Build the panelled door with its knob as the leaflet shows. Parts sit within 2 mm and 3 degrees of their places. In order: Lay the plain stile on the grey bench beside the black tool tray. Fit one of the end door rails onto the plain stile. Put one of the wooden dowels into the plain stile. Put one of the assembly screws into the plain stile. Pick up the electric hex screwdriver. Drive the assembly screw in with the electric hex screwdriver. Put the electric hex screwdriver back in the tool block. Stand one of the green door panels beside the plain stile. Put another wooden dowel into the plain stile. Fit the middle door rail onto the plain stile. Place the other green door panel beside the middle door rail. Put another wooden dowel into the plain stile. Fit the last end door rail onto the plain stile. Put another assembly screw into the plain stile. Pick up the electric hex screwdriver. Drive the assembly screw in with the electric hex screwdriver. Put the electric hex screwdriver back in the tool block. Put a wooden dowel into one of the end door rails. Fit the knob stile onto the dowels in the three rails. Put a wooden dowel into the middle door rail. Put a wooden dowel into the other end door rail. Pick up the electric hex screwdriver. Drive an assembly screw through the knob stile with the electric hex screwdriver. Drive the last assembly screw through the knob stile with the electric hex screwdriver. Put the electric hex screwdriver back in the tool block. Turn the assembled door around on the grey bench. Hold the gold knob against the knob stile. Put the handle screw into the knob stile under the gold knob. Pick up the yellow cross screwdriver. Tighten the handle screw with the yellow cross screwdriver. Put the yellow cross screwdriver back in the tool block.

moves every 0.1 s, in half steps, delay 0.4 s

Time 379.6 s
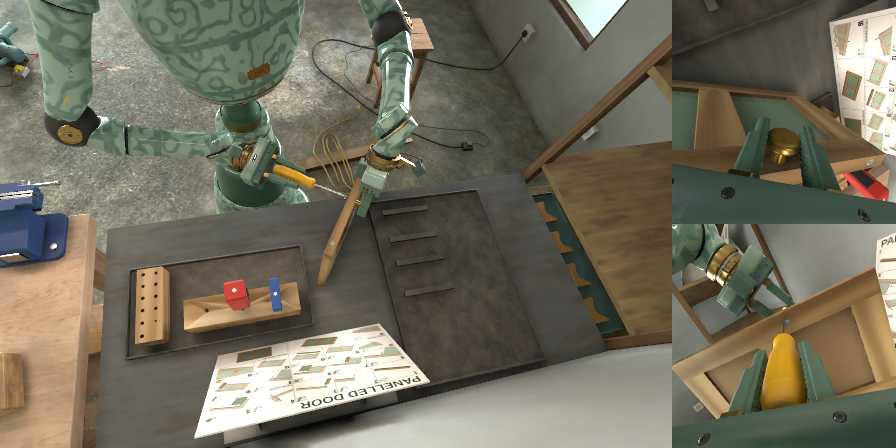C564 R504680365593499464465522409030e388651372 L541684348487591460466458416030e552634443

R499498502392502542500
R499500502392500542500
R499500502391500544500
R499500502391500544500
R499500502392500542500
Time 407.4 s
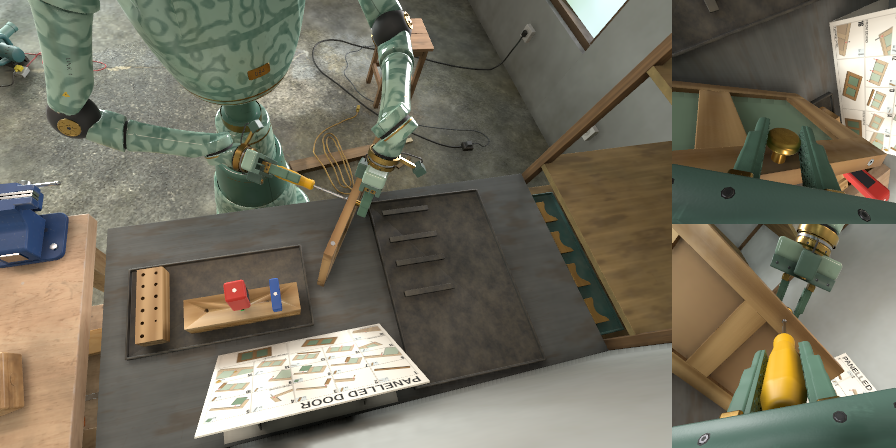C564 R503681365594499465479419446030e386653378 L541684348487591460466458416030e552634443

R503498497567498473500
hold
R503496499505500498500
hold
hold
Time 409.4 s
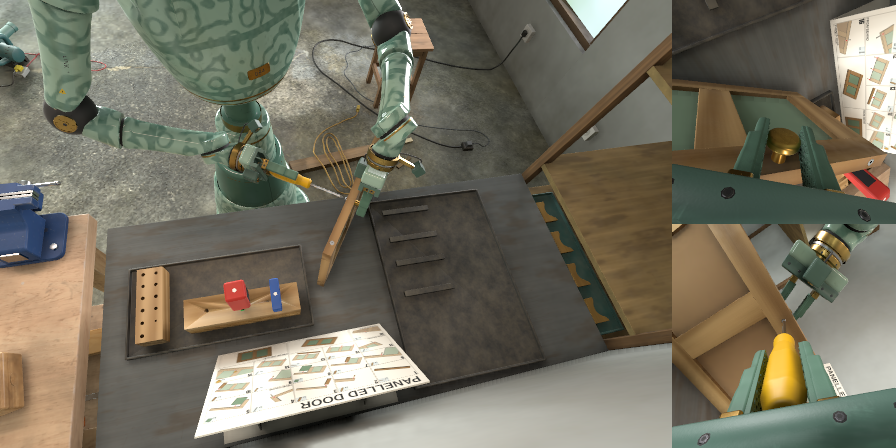C564 R502681366594499465493402483030e383654382 L541684348486591460466458416030e552634443

R498500499392502542500
R498500499391500544500
R498500499393500544500
R499500502391502544500
R499498502392502542500
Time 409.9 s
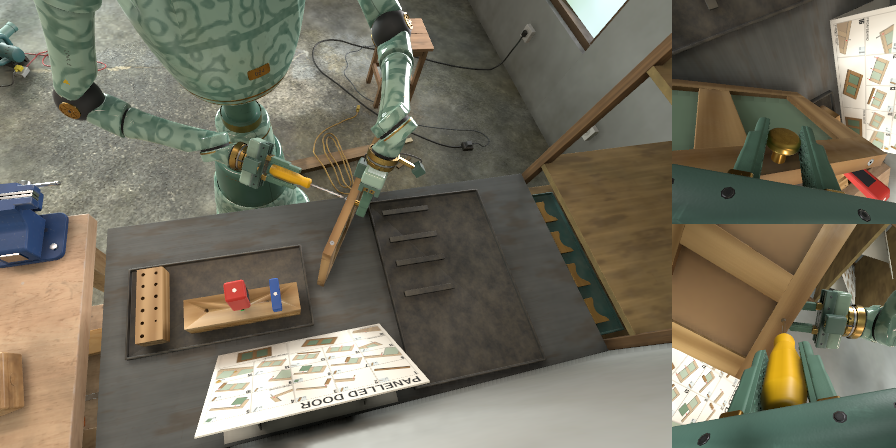C564 R502681366594501465527437572030e382657394 L541684348486591460466458416030e552634443

R499498502392500542500
R498498499393500543500
R498500499393500543500
R500498500399500540500
R501498503436500526500
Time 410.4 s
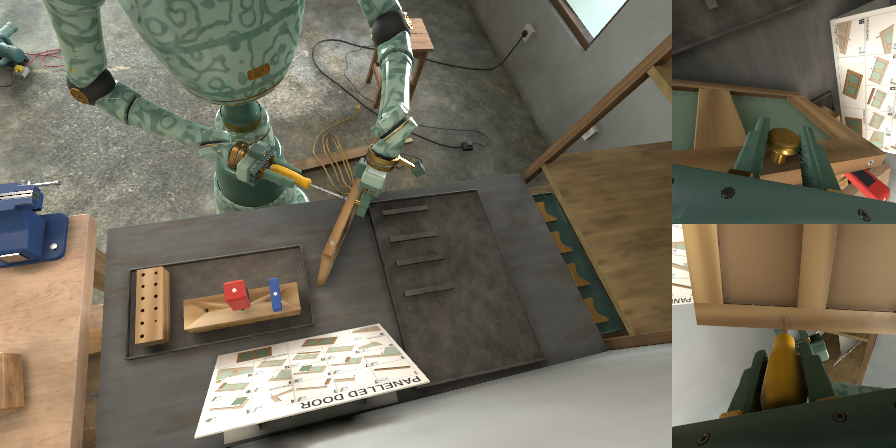C564 R502681366593502463533538586030e385658407 L541684348486591460466458416030e552634443

R499500502476500508500
R500498500496500501500
hold
hold
R510498497
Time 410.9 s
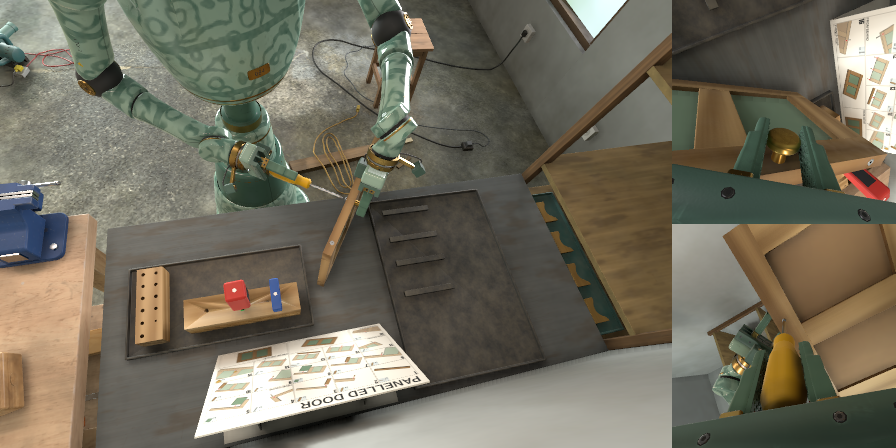C564 R501681366593501462508597523030e387658413 L541684348486591460466458416030e552634443

R517498495508502496500
R512500496544502484500
R506500496584500466500
R503500497605500457500
R503498499611500457500
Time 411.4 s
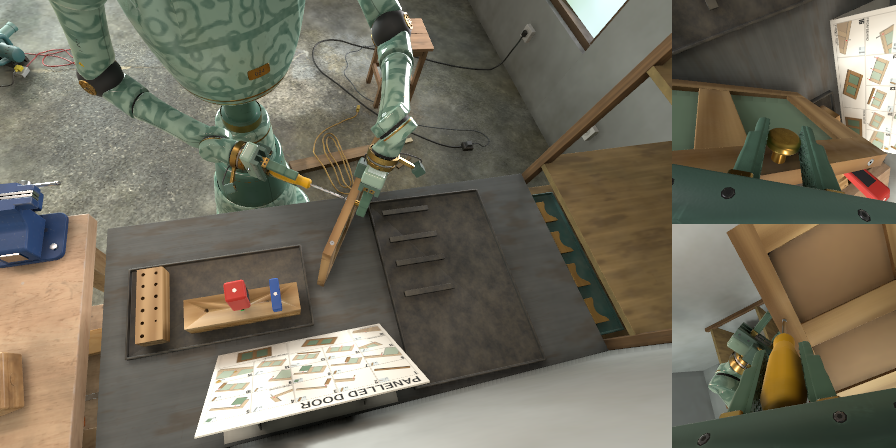C564 R502680365593500462508597521030e387659413 L540684348486591460466458416030e552634443

R503498499611500457500e490498462
R503498499611500457500
R503500499609500456500
R503498499609500456500
R503498499612500455500
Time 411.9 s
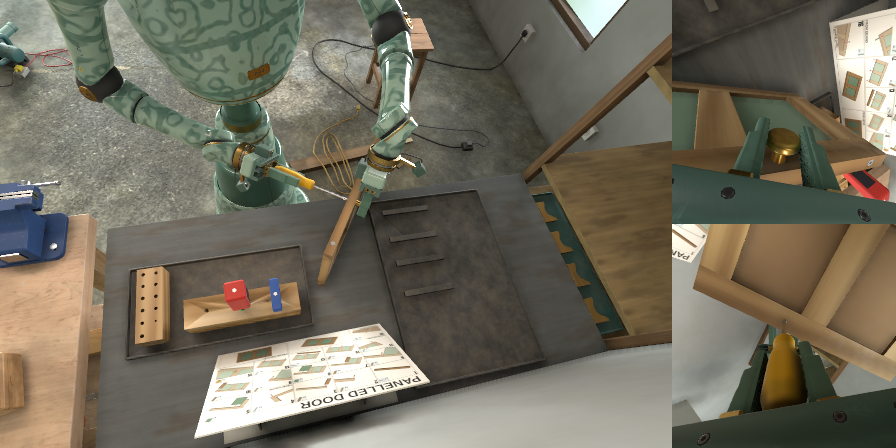C564 R504681365593502463530555578030e387659408 L541684348487591460466458416030e552634443

R504498499612498455500
R504498499610498454500
R503496499609498456500
R503496499609498456500
R503496499610498454500
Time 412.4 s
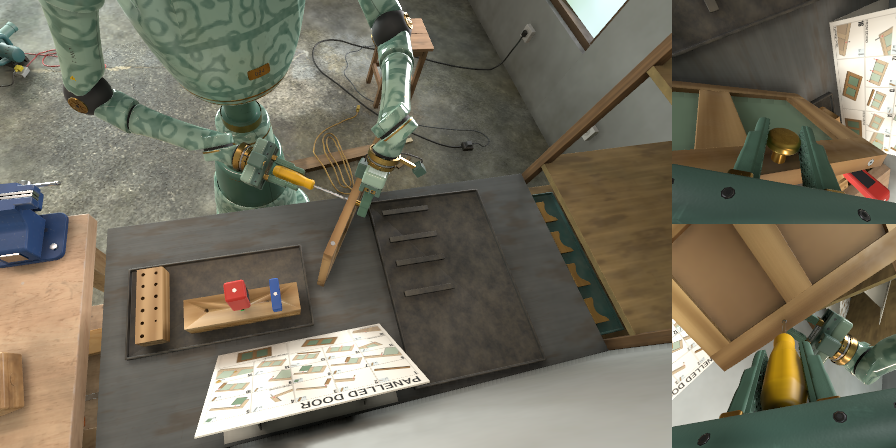C564 R504681365594502465532453582030e385658397 L541684348487591460466458416030e552634443

R504496499610498454500
R504496499612498455500
R503496499610498454500
R503496499610498454500
R503496499609500456500
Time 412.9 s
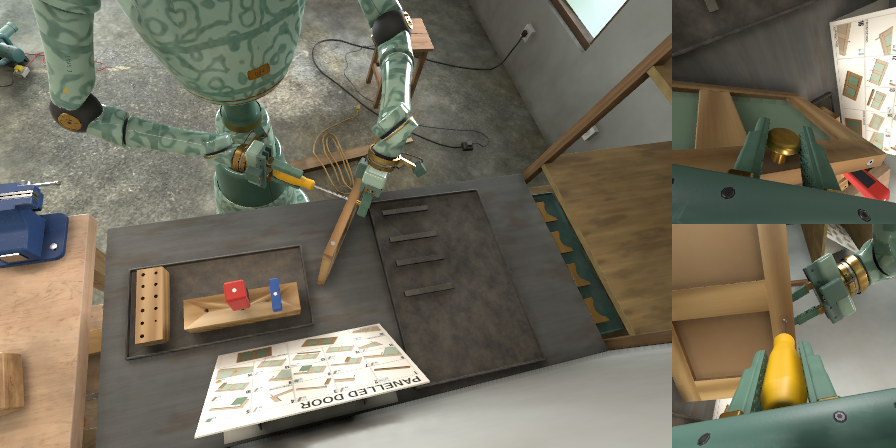C564 R504681365594500466501400502030e385655383 L541684348487591460466458416030e552634443

R503496497609500456500
R503496497610498454500
R503496497605500457500
R503496499567500473500
R503496499526500488500
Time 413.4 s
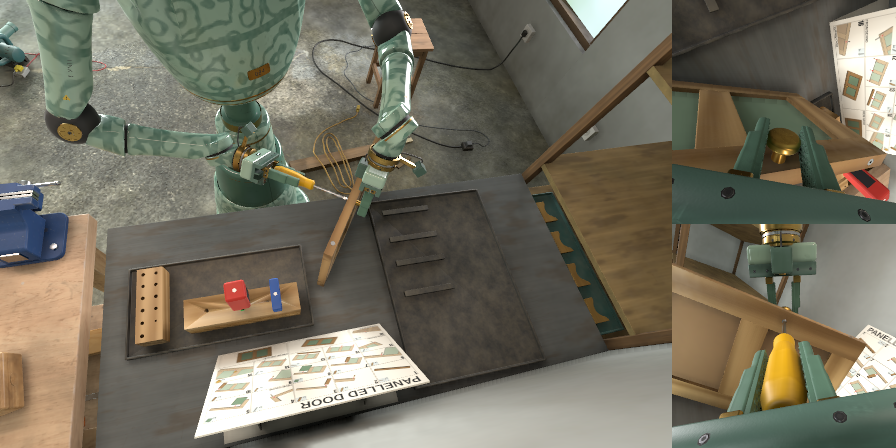C564 R504681365593498464468450419030e387652374 L541684348486591460466458416030e552634443

hold
hold
R493496502
R485496505493500502500
R487498506456500516500
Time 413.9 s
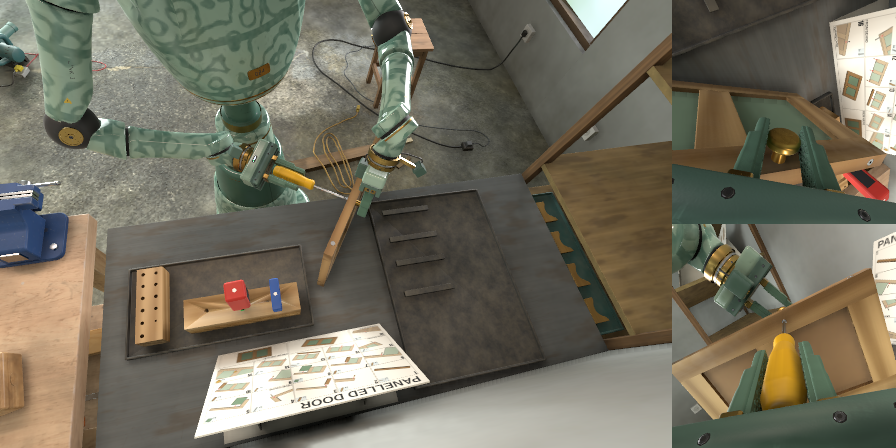C564 R503681365593498463464523409030e389651370 L541684348486591460466458416030e552634443

R495498502415500531500
R499500502394500541500
R499500502392500542500 L500500500
R499500502392502542500
R499500502391502544500
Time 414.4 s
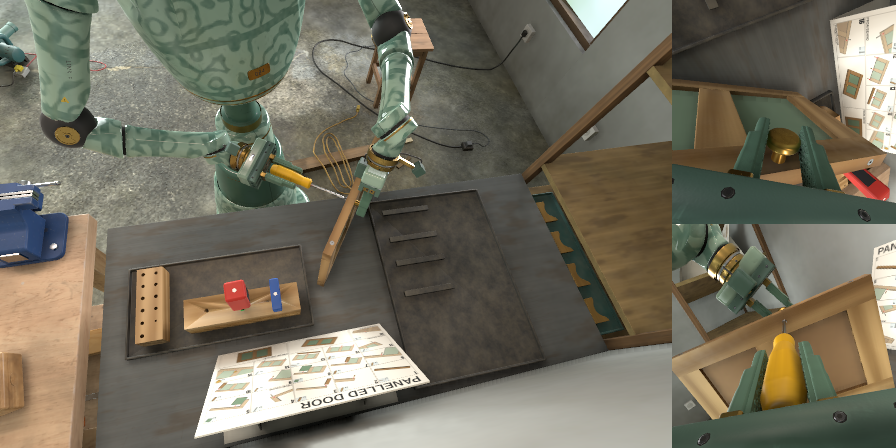C564 R502681365593498463464509407030e387651371 L540684348486591461466458416030e552634443

R499498502391500544500
R499498502391500544500
R500500500392500542500
R500500500392500542500
R498500499391500544500e495510543
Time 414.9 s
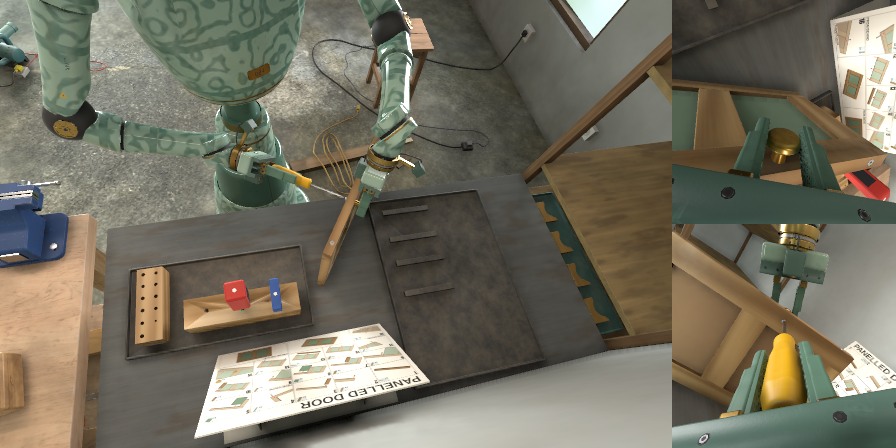C564 R502681366594498465479418446030e384653378 L540684348486591461466458416030e552634443

R497500501391502544500
R499500502392502542500
R498500499392500542500
R498500499391500544500
R498498499391500544500
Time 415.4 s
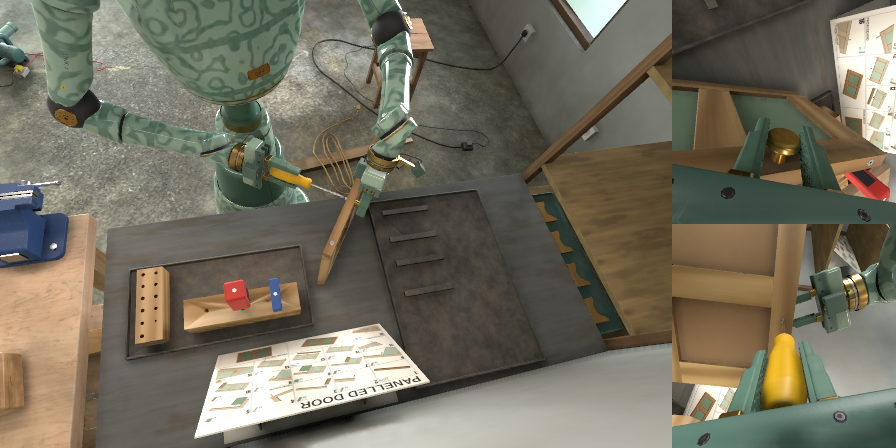C564 R502681366594501466516410541030e382655388 L540684348486591460466458416030e552634443

R500498500391502544500
R500498500392502542500
R500500500392500542500
R498498499392500542500
R497498501393500543500
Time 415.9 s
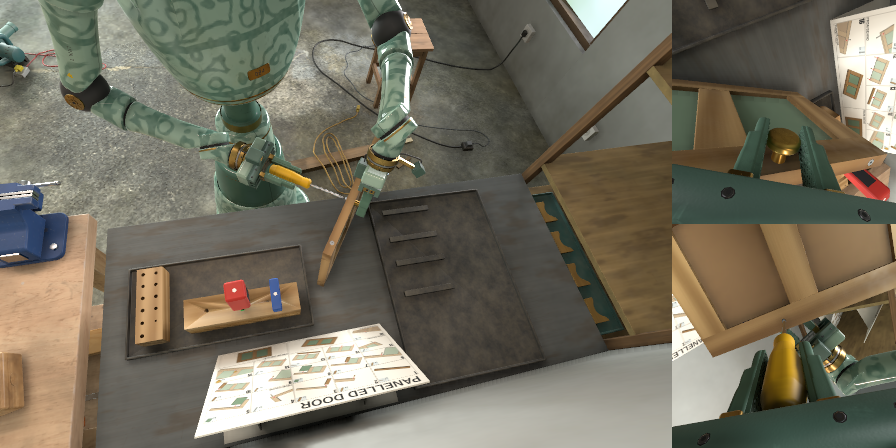C564 R502681366593502465535496593030e383658402 L540684348486591461466458416030e552634443

R499498502399500540500
R499498502436500526500
R499500502476500508500
hold
R500498500500500500500
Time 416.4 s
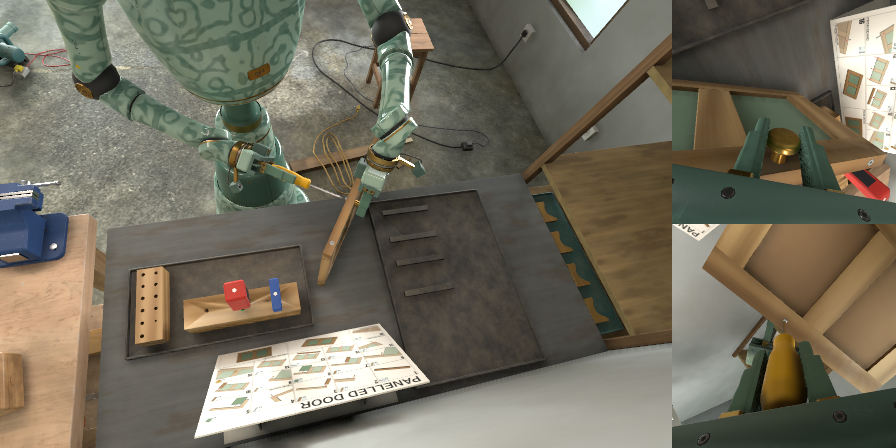C564 R501681365593502462518586548030e386658411 L540684348486591461466458416030e552634443

hold
hold
R510500497
R519500494508500496500
R517500495543498481500
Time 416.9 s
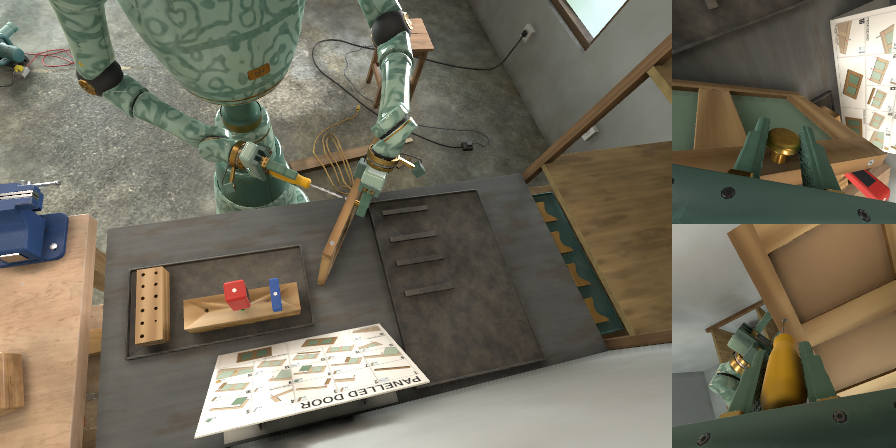C564 R501681366592501462508597521030e387658413 L540684348486591461466458416030e552634443

R507500498584498466500
R503500499607500457500
R503500499609500456500
R503498499609498456500e491498461 L495500502
R503498499609498456500
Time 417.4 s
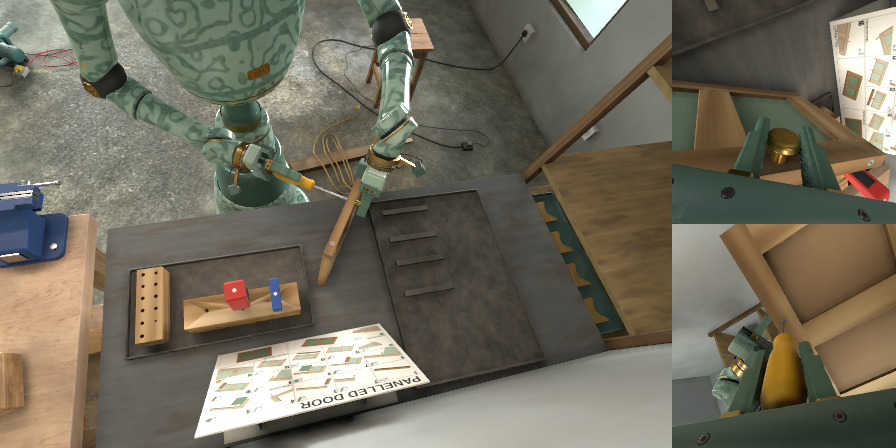C564 R504681365593501462513594533030e389659411 L541684348486591460466458416030e552634443

R503498499611500457500
R504498499611500457500e494494451
R504498499609500456500
R503498499610500454500
R503498497610498454500
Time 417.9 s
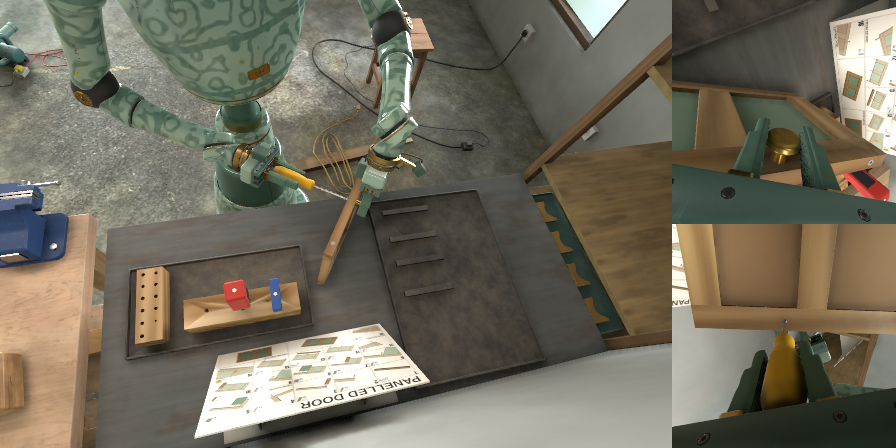C564 R504681365593501464536516592030e386659404 L541684348487591460466458416030e552634443

R503498497612498455500
R503496497611498457500
R503496499609500456500
R504498499609500456500
R504498499610500454500
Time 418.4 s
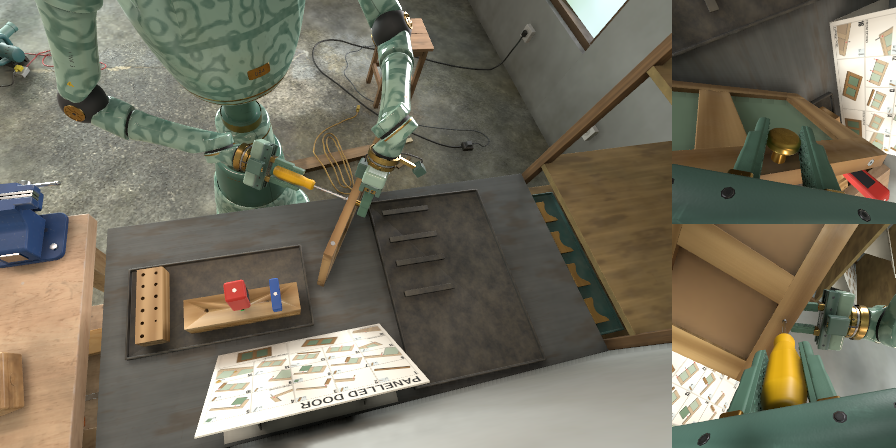C564 R504681365594501465522421557030e385657390 L541684348487591460466458416030e552634443

R503498497612498455500
R503498497611498457500
R503498497611498457500
R503498499611500457500
R503498499609500456500
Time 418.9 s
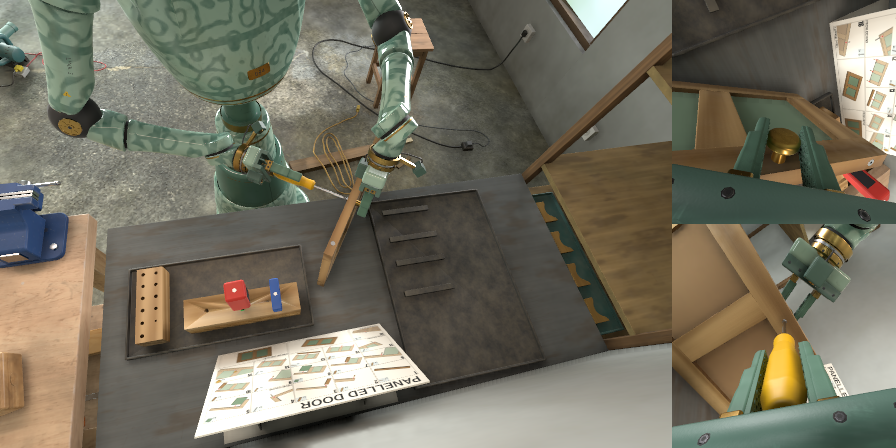C564 R504681365594499465485408463030e386654379 L541684348487591460466458416030e552634443

R503498499604500459500
R503498497567500473500
hold
hold
hold
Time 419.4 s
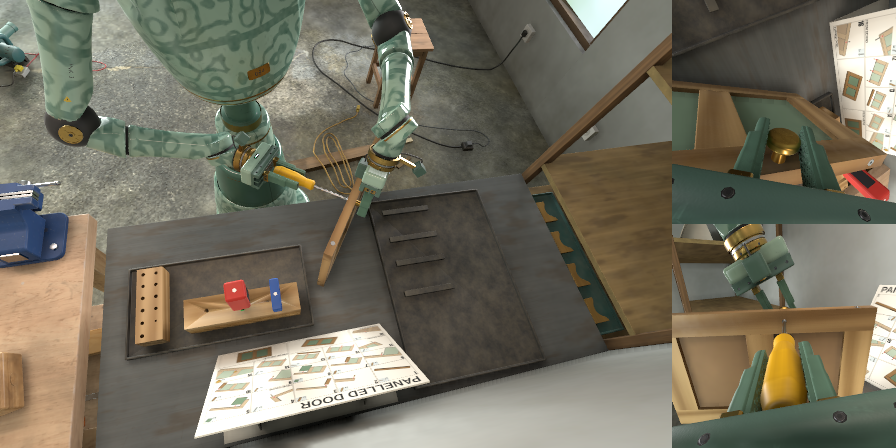C564 R504681365593498463463491407030e388652372 L541684348487591460466458416030e552634443

R495498502
R487498506493500502500
R487498506458500517500
R494498504416500534500
R497500501394500541500
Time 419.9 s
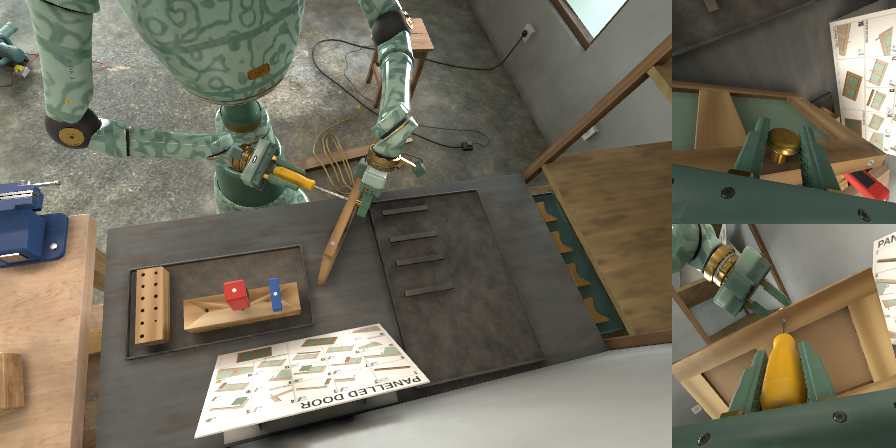C564 R504681365593498463464522409030e389651370 L541684348487591460466458416030e552634443

R500500500392500542500
R499498502391500544500
R499498502391502544500
R499500502392502542500
R499500502392500542500e492508527
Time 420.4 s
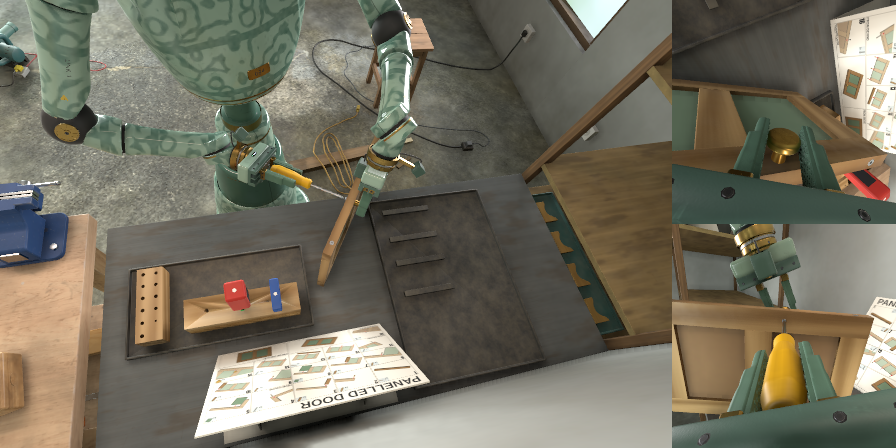C564 R502681365593498464467459415030e386652373 L540684348486591460466458416030e552634443

R500500500391500544500
R500500500391500544500
R497498501391500544500
R497498501392500542500
R498500499392502542500
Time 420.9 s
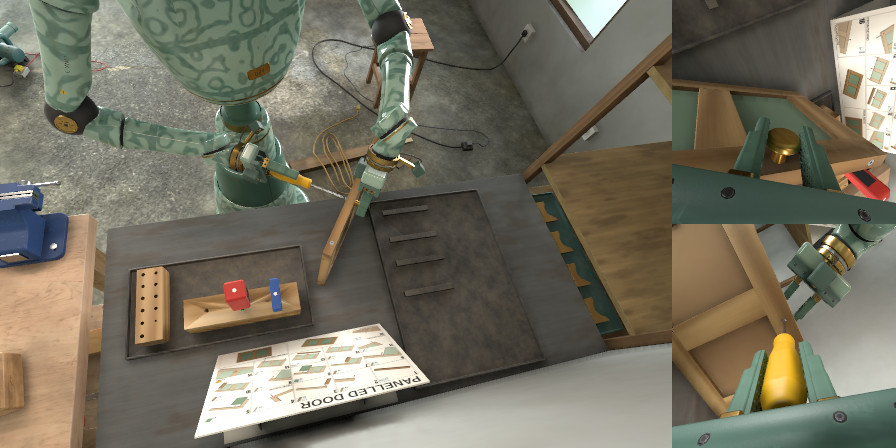C564 R502681366594499465497400493030e384654381 L540684348486591460466458416030e552634443

R500502500391502544500
R500500500391502544500
R498498499391500544500
R497498501391500544500
R499500502393500543500
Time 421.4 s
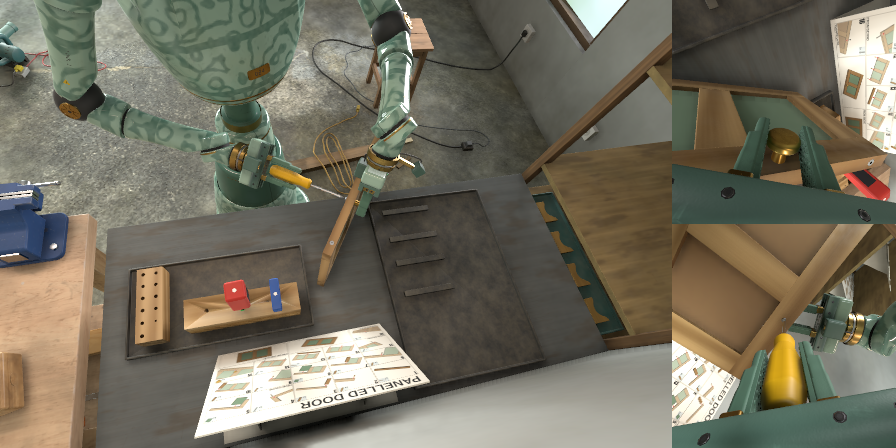C564 R502681366594501465530445578030e383656393 L540684348486591461466458416030e552634443

R500500500393502543500
R500498500392500542500
R499498502392500542500
R497498501399500540500
R499498502436500526500
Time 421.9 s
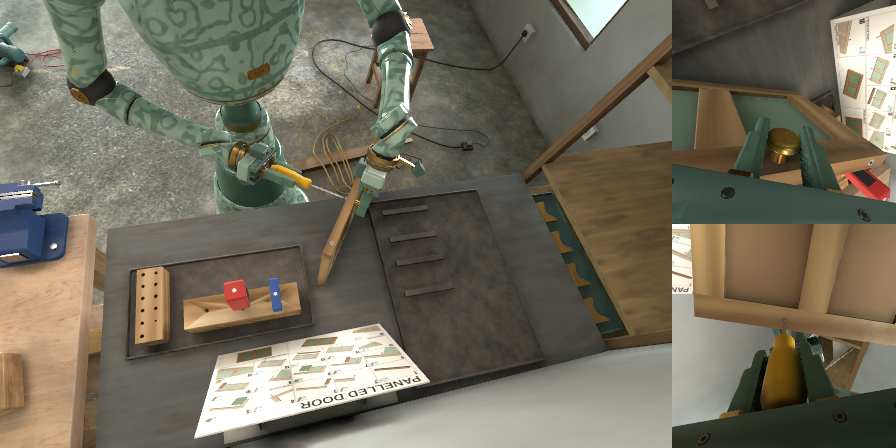C564 R502681366593502463532547582030e384658406 L540684348486591460466458416030e552634443

hold
hold
R500500500500500500500
hold
R510498497
